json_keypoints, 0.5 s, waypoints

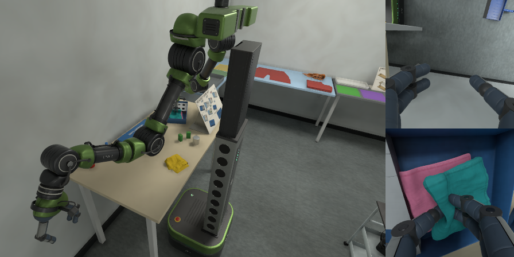R 506 -460 58, -13 30 -95, -38 86 33, 0, tips 0 -9 145, 12 5 147, -12 7 147. L 182 845 371, 0 0 -100, -8 100 0, 55, tips 0 37 146, 12 -36 147, -12 -35 147. Base. Camera -309 1025 1014, 33 -76 -56, -90 -43 6
{"right": {"points": [521.5, -495.7, 171.6, 509.6, -468.5, 54.9, 501.9, -451.3, 61.4], "thumb": [0.0, -8.6, 145.3], "index": [11.5, 5.2, 146.9], "middle": [-11.5, 7.3, 147.4]}, "left": {"points": [182.5, 844.8, 491.0, 179.2, 882.4, 371.0, 185.4, 807.3, 371.0], "thumb": [0.0, 37.0, 145.5], "index": [11.5, -35.6, 146.9], "middle": [-11.5, -35.2, 146.6]}, "base": [0.0, 0.0, 0.000]}

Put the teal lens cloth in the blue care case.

{"right": {"points": [525.0, -504.2, 166.9, 513.2, -477.3, 50.1, 505.5, -460.0, 56.6], "thumb": [0.0, 21.4, 126.1], "index": [11.5, -18.8, 133.4], "middle": [-11.5, -18.1, 133.1]}, "left": {"points": [182.4, 844.9, 491.0, 179.0, 882.6, 371.0, 185.3, 807.3, 371.0], "thumb": [0.0, 37.8, 145.2], "index": [11.5, -35.5, 146.9], "middle": [-11.5, -35.5, 146.7]}, "base": [0.0, 0.1, 0.000]}
